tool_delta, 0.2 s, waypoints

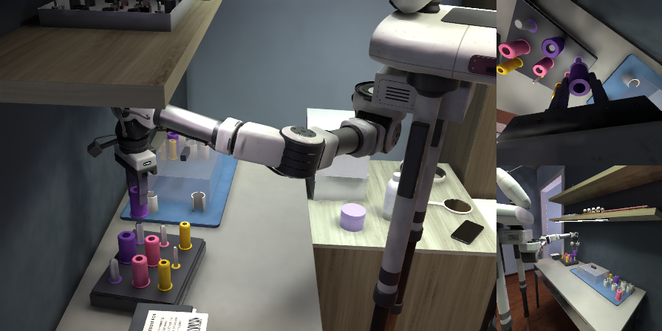R -236 604 996, -1 100 0, -63 -1 78, 36. Base. Camera 1555, 1 46 89, 100 -3 0

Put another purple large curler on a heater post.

R500500520500500500490 B500500500
